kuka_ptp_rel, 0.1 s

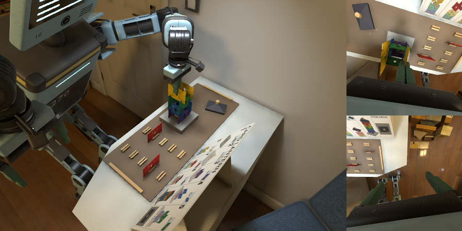R joints 158 60 -89 105 -62 115 -129, 422 -329 342, 0 0 -100, 0 -100 0, 110. L joints 134 37 -86 99 102 -100 50, 515 173 203, 0 0 -100, -22 -97 0, 1. Torso joints 340. Base. Camera 782 -450 757, -28 64 -72, 90 43 3

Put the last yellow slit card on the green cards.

L: PTP_REL {A1 -0.27, A2 0.06, A3 -0.07, A4 0.17, A5 -0.24, A6 0.21, A7 0.05}
L: GRIP(0.2)
